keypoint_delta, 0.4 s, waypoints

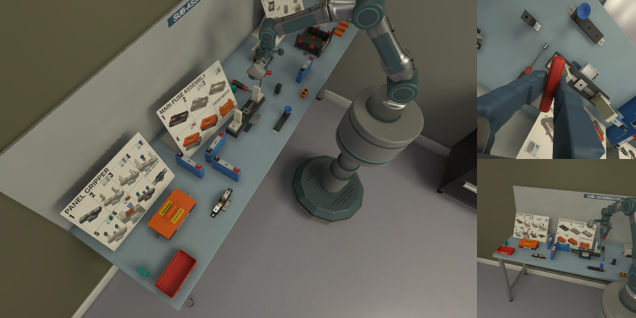R 176 1077 1048, 2 100 1, -15 1 -99, 17. Base. Camera 1334, 5 88 47, 100 -6 0

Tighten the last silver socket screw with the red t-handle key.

R498503501503499482496499519 B500500500
